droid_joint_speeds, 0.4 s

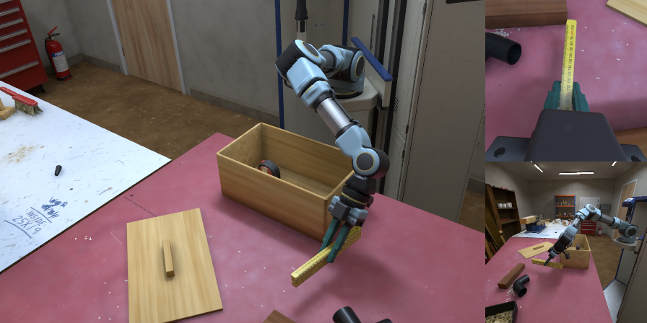R joints 40 65 56 80 84 -64 -82, 867 -357 74, 34 -48 -81, -83 -56 -1, 16. Torso joints 740. Camera 1618 -561 896, -82 3 -57, 9 99 -8

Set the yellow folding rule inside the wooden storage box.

[-0.07, -0.21, 0.10, -0.21, 0.34, -0.55, 0.20, 0.99, -0.001]
